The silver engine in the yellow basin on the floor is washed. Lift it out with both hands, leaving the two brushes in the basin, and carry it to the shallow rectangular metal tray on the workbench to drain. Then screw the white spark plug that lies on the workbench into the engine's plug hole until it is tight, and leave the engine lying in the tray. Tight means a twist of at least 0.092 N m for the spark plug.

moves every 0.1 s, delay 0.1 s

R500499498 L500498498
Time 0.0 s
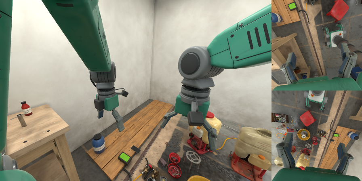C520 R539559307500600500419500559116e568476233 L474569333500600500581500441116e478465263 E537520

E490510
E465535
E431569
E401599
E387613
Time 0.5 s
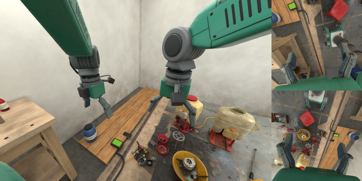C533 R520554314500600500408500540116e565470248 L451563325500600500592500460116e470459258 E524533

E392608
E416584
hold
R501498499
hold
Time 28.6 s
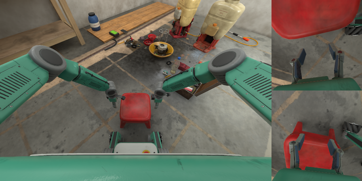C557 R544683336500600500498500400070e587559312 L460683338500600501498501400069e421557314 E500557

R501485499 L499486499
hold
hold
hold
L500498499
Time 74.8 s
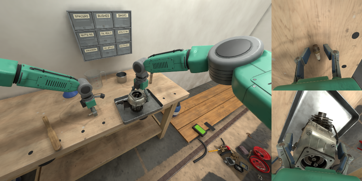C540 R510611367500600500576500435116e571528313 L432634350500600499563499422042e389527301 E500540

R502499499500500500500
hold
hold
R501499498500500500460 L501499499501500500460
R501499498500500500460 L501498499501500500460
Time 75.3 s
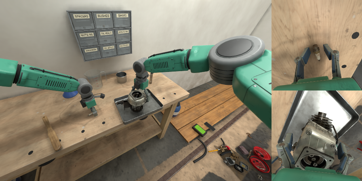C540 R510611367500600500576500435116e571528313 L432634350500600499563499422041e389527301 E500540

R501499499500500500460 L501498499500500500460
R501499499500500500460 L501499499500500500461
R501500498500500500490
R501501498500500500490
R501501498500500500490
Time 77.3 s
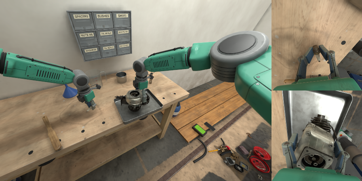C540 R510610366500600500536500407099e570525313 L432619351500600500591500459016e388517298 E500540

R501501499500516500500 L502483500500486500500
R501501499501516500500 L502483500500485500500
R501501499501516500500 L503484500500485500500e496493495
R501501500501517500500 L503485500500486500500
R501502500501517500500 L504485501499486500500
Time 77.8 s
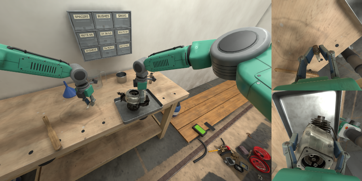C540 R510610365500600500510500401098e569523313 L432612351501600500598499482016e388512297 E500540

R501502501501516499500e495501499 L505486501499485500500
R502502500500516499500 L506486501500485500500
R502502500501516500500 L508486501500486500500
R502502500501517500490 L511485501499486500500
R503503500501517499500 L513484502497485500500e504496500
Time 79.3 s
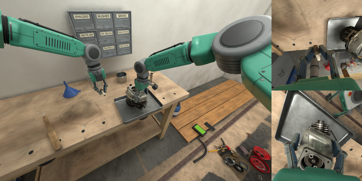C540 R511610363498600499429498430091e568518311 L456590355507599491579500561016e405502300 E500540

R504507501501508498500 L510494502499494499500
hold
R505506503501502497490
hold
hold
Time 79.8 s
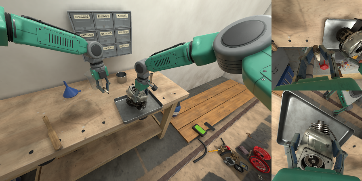C540 R511610363497600499424497435091e569518312 L458589356509599491576499565016e406501301 E500540

hold
L502500501
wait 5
L502501502
hold
hold
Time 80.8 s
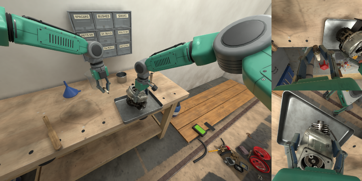C540 R511610363497600499424497435091e569518312 L458589356509599491576500565016e407502301 E500540

L501500501
R504506503
R504506503501501496500
R502505503501501494500
R499504503501501491500
R497504503502501489500
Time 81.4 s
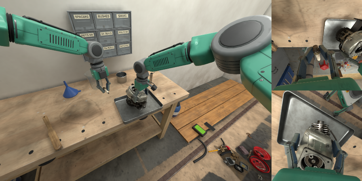C540 R510610363500600499424499435091e568518312 L458589356509599491576499565016e407502301 E500540

R497504503502501488500
R497504503501501489500
R498504503501501489500
R498505503502501490500
R499505503502500490500
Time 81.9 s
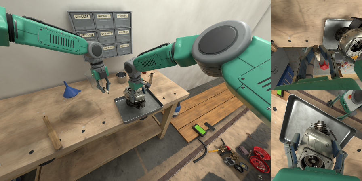C540 R506608363517599499425512435091e556520310 L458589356509599491576499565016e407502301 E500540

R501505502
R503505501
hold
hold
R502500500500500500500
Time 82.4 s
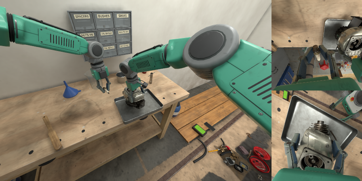C540 R505608363522598500426517435091e550522309 L459589356509599491576500565016e407501301 E500540

hold
hold
hold
hold
R501499499500500500500
hold
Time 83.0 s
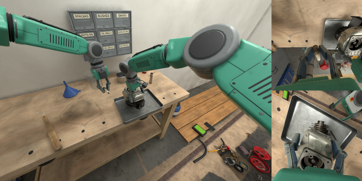C540 R505608363522598500426516434090e550521308 L459589356509599491576500565016e407501301 E500540

hold
hold
R502500499501500500526
hold
hold
hold
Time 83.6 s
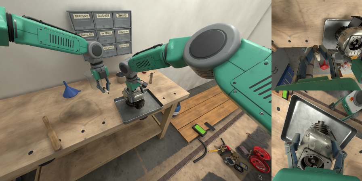C540 R505608362521598500426516434089e550521308 L458589356509599490576500565016e407501300 E500540

hold
hold
hold
hold
R501498498
R501492499500501498500
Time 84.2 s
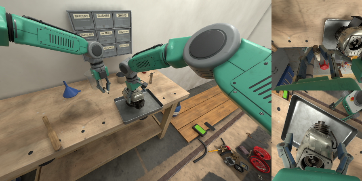C540 R505608362522598500426517434116e550521308 L458589356509599490576500565016e407501300 E500540

R500486500
R498481501501500501500
R497480501500498505500
R498483501500496509500
R499488501499495511500
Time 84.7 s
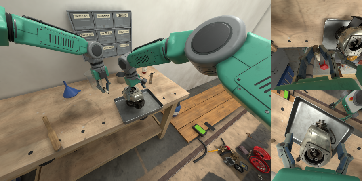C540 R503601363521598500426516434116e550517307 L458589356509599490576500565016e407501300 E500540

R499490502499495512500
R499492502500495512500
R500494501500497508500
hold
hold
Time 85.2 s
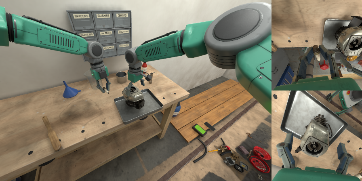C540 R502596365502600500430502428116e560513308 L458589356509599490576500565016e407501300 E500540

hold
R510494490500500500460
R519488481500500500460
R527482474500500500460e529471492
R530481470e531472491 L502498498500500501500
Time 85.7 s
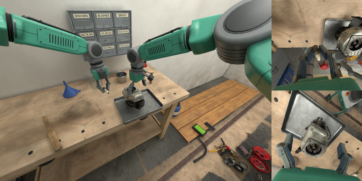C540 R506594361502600500430501428116e565508307 L458589356509599490576500565016e407501300 E500540

R530480470
R528482472499500500460
R523486477499500500460
R517489483499500500464
R509494491
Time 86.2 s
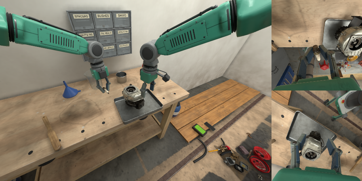C540 R519585347501600501431501428054e581493301 L458589356508599490576500565016e407501300 E500540

hold
hold
R501499499
L501499499
R501500498501499500500
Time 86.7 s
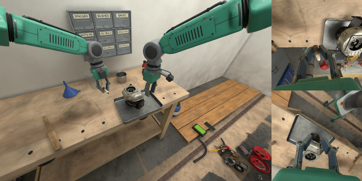C540 R521584345501600500431501428031e583492300 L458589356508599490576500565016e407501300 E500540

R498503499501497502500
R495506498500494505500
R492509497500490507500e501507504
R488512497501487509500e500507504
R484515496502484512500e502510506
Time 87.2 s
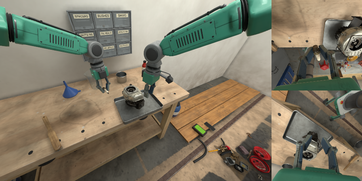C540 R518587345494600500439496421031e584494301 L458589356508599490576500565016e407501300 E500540

R481516494504481515500e505513507
R479516494506479517500e507514507
R477516493508478518500e507516507
R475514493510477519500e508518507
R474512491513477521500e510520507
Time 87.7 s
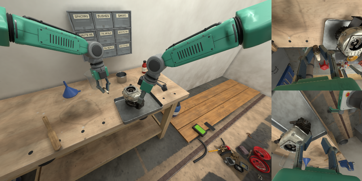C540 R508595343469595502470492405031e588500304 L458589356508599490576500565016e407501300 E500540

R475509492516478522500e511521507
R476506492519479522500e511522507
R478502493522481522500e512525507
R481499494525483521500e511525506
R485496496528487520500
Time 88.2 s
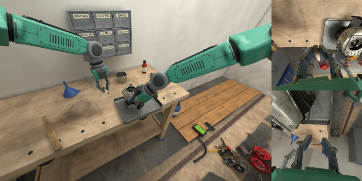C540 R494600339434575508508518402031e595511307 L458589356508599490576500565016e407501300 E500540

R489493498530491518500e511526504
R494491498531494516500e512525503
R500490500531498513500e510524502
R504489501530501511500e510523501
R508489503530504508500e511523500
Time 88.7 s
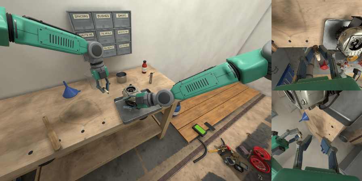C540 R489596338413538531508573432031e605526308 L458589356508599490576500565016e406501300 E500540

R512490503528506506500e508522500
R515491503526509503500e509521499
R517492503524510501500e507520499
R519494502521511499500e506516499
R519493502519510498500e504513499
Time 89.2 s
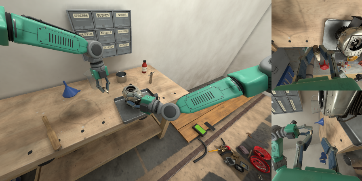C540 R495591340416515553497595469031e610534308 L458589356508599490576500565016e406501300 E500540

R518496501516510497500e503513499
R515496501513509498500e503511500
R513498500509507498500e503510499
R511497500507506498500e500506500
R507498499505504499500e498503501
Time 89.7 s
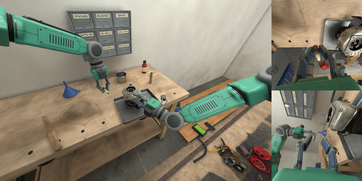C540 R503589341427502568499600496031e613541306 L458589356508599490576500565016e406501300 E500540

R503499499e497504501
hold
hold
hold
L513498498500499500500
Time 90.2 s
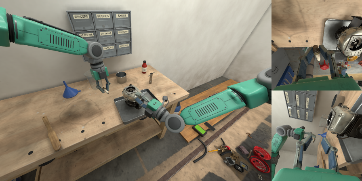C540 R504590342429500570500600500031e614542306 L458589356508599490576500565016e406502301 E500540

L525499497500498500500
L536499496500498500500
L541499495500498500500e522501505
L543498495501497500500e524502505
L542499495501497500500e524502504
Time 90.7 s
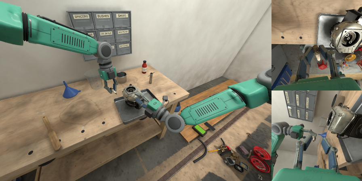C540 R505589342429500570500600500031e614542306 L471589355508599490574500567016e416501303 E500540

L540499495e524502504
L537499495500498499500
L531498496500498499500
L522498497500498500500
L512499498
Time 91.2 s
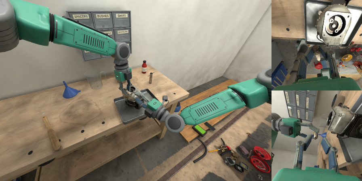C540 R504589342429500570500600500031e613542306 L491589353509599491571500570016e431502305 E500540

hold
hold
hold
hold
hold
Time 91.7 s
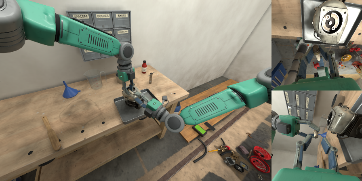C540 R504589342429500570500600500031e613542306 L493589353509599491570500571016e431502305 E500540

L502498497
hold
hold
hold
L505499494500500499500
L510500489
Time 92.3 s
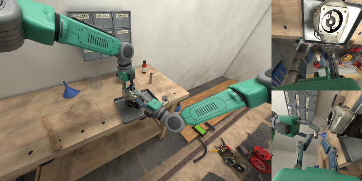C540 R504589342429500570500600500031e613542306 L493589352509599491570500571016e431502305 E500540

L513500487499500499500
L513500487498500499500
L512500489
L510501490499500499500e498502501
L507500493
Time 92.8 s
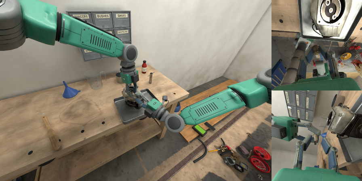C540 R504589342429500570500600500031e613542306 L499589346511599489570500571016e433501304 E500540

hold
hold
hold
R501499499500500500469
hold
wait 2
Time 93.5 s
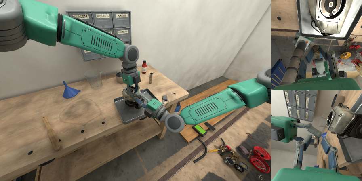C540 R504589342429500570500600500031e613542306 L500590345512599488570500571016e433501305 E500540

hold
hold
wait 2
L501499499500500499530
hold
hold
